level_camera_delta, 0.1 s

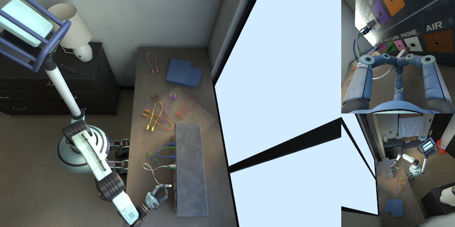R 20 1143 56, 69 0 72, 36 87 -35, 1, tips 0 -9 133, 6 3 129, -7 7 133. Base. Camera 1208, 4 89 45, 100 -5 0

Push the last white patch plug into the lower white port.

R501502500500500500499t500507495i496498497m509492492 B500500500
